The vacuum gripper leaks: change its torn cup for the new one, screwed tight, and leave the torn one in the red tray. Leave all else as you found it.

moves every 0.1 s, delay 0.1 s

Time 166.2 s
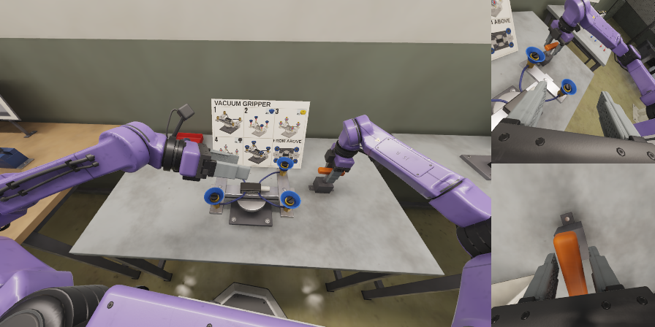C548 R582628349499600501486501401055e617577272 L499572313591540514532456416074e374570273 E509548

hold
hold
hold
R500486499 L490494500
R500471499501500500515 L481488501
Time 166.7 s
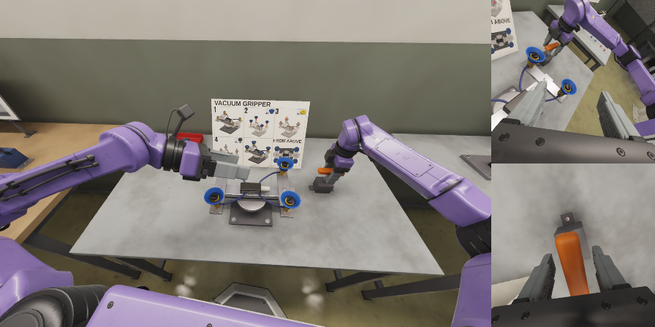C548 R582628349499600501486500401055e617577273 L499572313591540514532456416074e374570273 E509548

R500453498504500500500 L472482501
R500442497509500498500 L468480500
R500435493518500496500 L467479500
R501432490526500495500 L468479501
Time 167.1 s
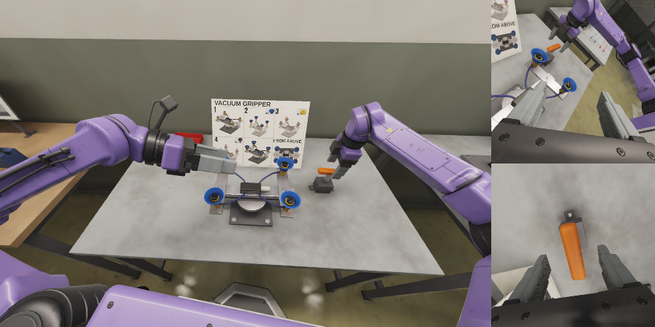C548 R582614349499600506486506401070e619572271 L491567313591540514532456416074e372570266 E509548

R501437488529500494500 L468479502
R501446488527500495500 L471480501
R500465491519500496500 L478486501
R499481496
